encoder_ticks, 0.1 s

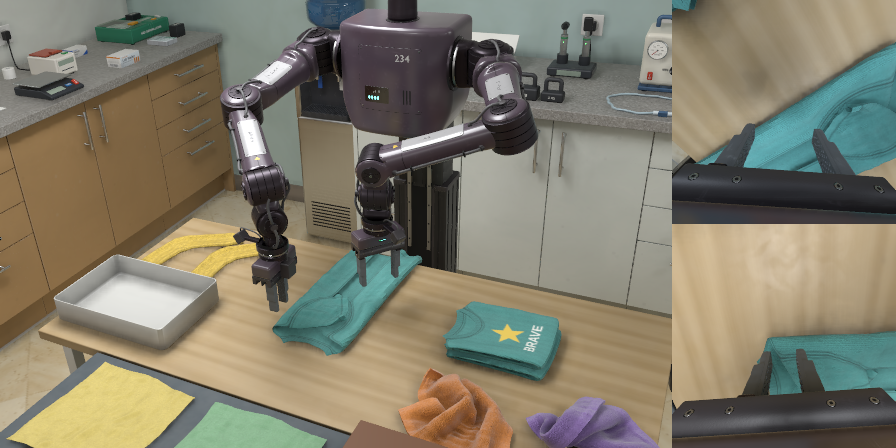R joints 79 13 -99 57 -75 -3 45, 572 -87 71, 0 0 -100, -100 0 0, 29. L joints 85 28 -107 104 -72 -9 36, 409 83 84, 0 0 -100, 77 -64 0, 70. Torso joints 810. Base. Camera 1690 683 985, -77 -42 -47, -46 89 -5
2948,2195,927,2696,1198,2014,2556,29,3013,2361,825,3231,1232,1941,2454,70,810,0,0,2048

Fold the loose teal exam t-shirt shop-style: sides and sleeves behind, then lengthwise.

2945,2193,926,2692,1202,2013,2555,29,3005,2344,840,3144,1229,1964,2478,65,810,0,0,2048
